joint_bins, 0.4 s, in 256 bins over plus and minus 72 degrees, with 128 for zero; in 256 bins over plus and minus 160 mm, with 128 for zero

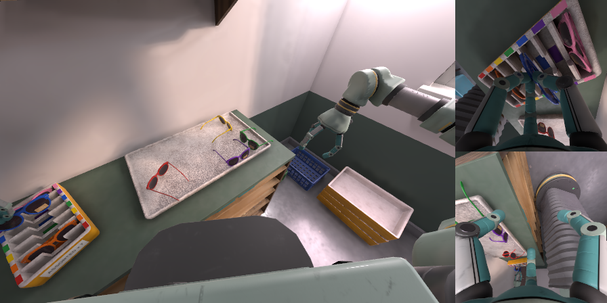R joints 92 66 -91 92 -103 106 5, 461 -365 177, -10 33 -94, -96 20 17, 95, tips 0 -56 147, 48 28 147, -48 28 146. L joints 91 90 -95 83 -126 114 -3, 315 639 131, -13 -4 -99, 73 67 -12, 1, tips 0 11 146, 6 -5 146, -5 -5 146. Torso joints 425. Base. Camera 102 -7 597, 65 -7 -76, -10 -99 0

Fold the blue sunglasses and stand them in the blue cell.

128 128 128 128 128 128 128 172 128 128 128 128 128 128 128 128 128 120 127 123 126 139 110 136 7 128 128 128 128 128 128 128 128 128 128 128 128 128
